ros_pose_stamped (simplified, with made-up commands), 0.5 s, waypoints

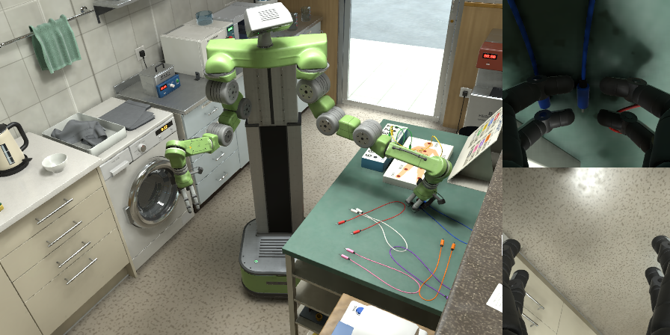R 398 -342 912, -2 3 -100, 87 48 0, 126, tips 18 -74 147, 18 74 147, -18 74 147, -18 -74 147. L 332 631 806, -22 -16 -96, 58 -81 1, 22, tips 18 19 130, 18 -19 131, -18 -19 131, -18 19 131. Base. Camera 1859 183 2111, -81 -13 -57, -10 99 -9
right_pose: {position: {x: 0.3977, y: -0.3416, z: 0.9118}, orientation: {x: -0.508, y: -0.861, z: -0.009, w: 0.016}}
right_gripper: {position: 0.1261}
right_thumb: {thumb_x: 0.0184, thumb_y: -0.0739, thumb_z: 0.1467}
right_index: {index_x: 0.0184, index_y: 0.0737, index_z: 0.1467}
right_middle: {middle_x: -0.0184, middle_y: 0.0737, middle_z: 0.1467}
right_ring: {ring_x: -0.0184, ring_y: -0.0737, ring_z: 0.1467}
left_pose: {position: {x: 0.3323, y: 0.6313, z: 0.8056}, orientation: {x: 0.943, y: 0.303, z: -0.129, w: 0.045}}
left_gripper: {position: 0.0219}
left_thumb: {thumb_x: 0.0182, thumb_y: 0.0190, thumb_z: 0.1305}
left_index: {index_x: 0.0184, index_y: -0.0190, index_z: 0.1308}
left_middle: {middle_x: -0.0184, middle_y: -0.0189, middle_z: 0.1306}
left_ring: {ring_x: -0.0184, ring_y: 0.0191, ring_z: 0.1306}
base: {forward: 0.0000, left: 0.0000, turn_left: 0.000}

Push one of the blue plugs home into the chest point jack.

right_pose: {position: {x: 0.3980, y: -0.3416, z: 0.9117}, orientation: {x: -0.508, y: -0.861, z: -0.009, w: 0.016}}
right_thumb: {thumb_x: 0.0184, thumb_y: -0.0738, thumb_z: 0.1467}
right_index: {index_x: 0.0184, index_y: 0.0736, index_z: 0.1467}
right_middle: {middle_x: -0.0184, middle_y: 0.0736, middle_z: 0.1467}
right_ring: {ring_x: -0.0184, ring_y: -0.0736, ring_z: 0.1467}
left_pose: {position: {x: 0.3226, y: 0.6258, z: 0.8011}, orientation: {x: 0.943, y: 0.303, z: -0.129, w: 0.045}}
left_thumb: {thumb_x: 0.0182, thumb_y: 0.0186, thumb_z: 0.1307}
left_index: {index_x: 0.0184, index_y: -0.0187, index_z: 0.1310}
left_middle: {middle_x: -0.0184, middle_y: -0.0188, middle_z: 0.1306}
left_ring: {ring_x: -0.0184, ring_y: 0.0192, ring_z: 0.1305}
base: {forward: 0.0000, left: -0.0001, turn_left: 0.000}
